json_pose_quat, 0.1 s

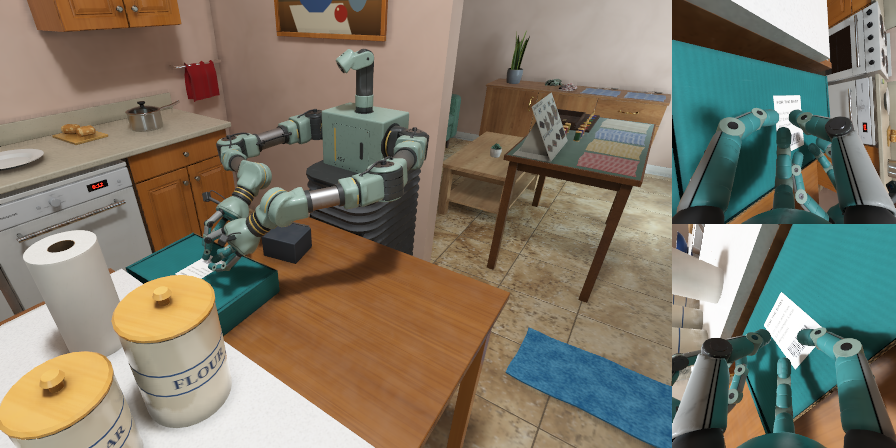R 703 -23 121, 80 7 -60, -59 -5 -80, 36, tips 0 -26 147, 22 13 147, -22 13 146. L 759 62 141, 51 -60 -62, 40 -48 78, 14, tips 0 15 146, 13 -8 146, -13 -8 146. Base. Camera 1188 832 710, -67 -56 -50, -64 77 -1
{"right": {"position": [0.703, -0.023, 0.121], "rotation": [0.332, -0.658, 0.604, -0.304], "gripper": 0.036, "thumb": [0.000, -0.026, 0.147], "index": [0.022, 0.013, 0.147], "middle": [-0.022, 0.013, 0.146]}, "left": {"position": [0.759, 0.062, 0.141], "rotation": [0.409, 0.846, 0.308, 0.150], "gripper": 0.014, "thumb": [0.000, 0.015, 0.146], "index": [0.013, -0.008, 0.146], "middle": [-0.013, -0.008, 0.146]}, "base": [0.000, 0.000, 0.000]}

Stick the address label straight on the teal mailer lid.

{"right": {"position": [0.734, -0.020, 0.120], "rotation": [0.321, -0.663, 0.610, -0.292], "index": [0.023, 0.013, 0.147], "middle": [-0.022, 0.014, 0.147]}, "left": {"position": [0.728, 0.106, 0.160], "rotation": [0.405, 0.848, 0.307, 0.150], "gripper": 0.015, "index": [0.013, -0.008, 0.147]}}
